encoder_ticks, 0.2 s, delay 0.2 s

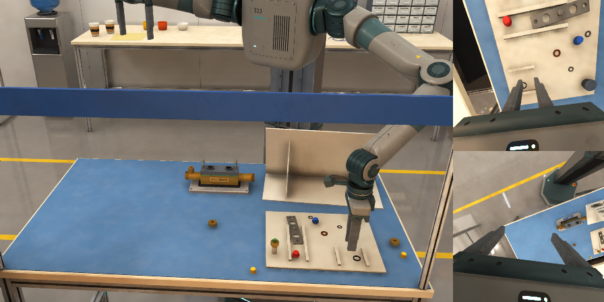R joints 112 80 -80 127 -67 112 -128, 384 -434 519, 0 0 -100, 0 100 0, 128. L joints 61 64 -93 87 -102 60 -36, 536 506 52, 0 -1 -100, -89 -47 0, 31. Torso joints 930. Base. Camera 1619 788 889, -74 -49 -45, -55 83 0
3318,2960,1139,3491,1285,3325,587,128,2738,2772,988,3032,885,2728,1641,31,930,0,0,2048

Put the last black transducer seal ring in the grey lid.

3319,2959,1140,3489,1286,3327,587,128,2731,2764,986,2965,918,2708,1595,31,929,0,0,2048
